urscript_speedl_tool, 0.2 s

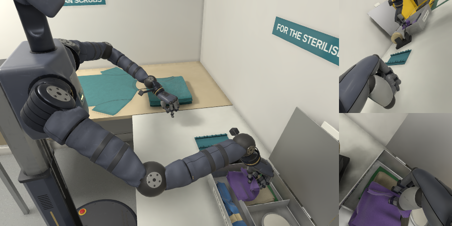R 311 688 565, -9 100 -2, 98 10 17, 1, tips 15 35 126, 22 51 126, 4 50 127, -13 47 122, -28 50 110. L 8 689 1002, 29 93 -24, -70 38 60, 0, tips 22 -44 80, 18 -48 125, 6 -44 74, -10 -40 66, -22 -39 60. Base. Camera 1611, -1 56 83, 100 1 0

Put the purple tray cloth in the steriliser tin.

speedl(in_tool([0.001, 0.036, 0.017, 0.00, 0.00, 0.00]), a=5) # right
rq_move(255) # right
set_thumb([0.000, 0.000, 0.000]) # right
set_index([0.000, 0.000, 0.000]) # right
set_middle([0.000, 0.000, 0.000]) # right
set_ring([0.000, 0.000, 0.000]) # right
set_little([0.000, 0.000, 0.000]) # right
speedl(in_tool([0.000, 0.000, 0.000, 0.00, 0.00, 0.00]), a=5) # left
rq_move(255) # left
set_thumb([0.000, 0.000, 0.000]) # left
set_index([0.000, 0.000, 0.000]) # left
set_middle([0.000, 0.000, 0.000]) # left
set_ring([0.000, 0.000, 0.000]) # left
set_little([0.000, 0.000, 0.000]) # left
set_base([0.000, 0.000, 0.00])
